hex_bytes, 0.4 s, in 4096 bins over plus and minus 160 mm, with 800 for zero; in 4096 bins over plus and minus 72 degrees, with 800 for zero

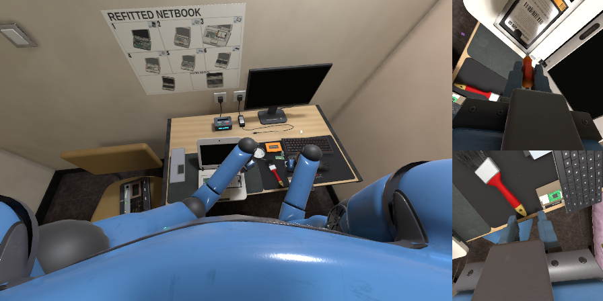R 336 759 289, -1 100 -1, 99 1 -10, 32. L 85 751 320, 0 100 0, -60 0 80, 20. Base. Head -5 60. Camera 1614, 0 87 50, 100 0 0

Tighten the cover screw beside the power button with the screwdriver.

800800800800800800A7A8087FC82F800800800FF9800800800800800
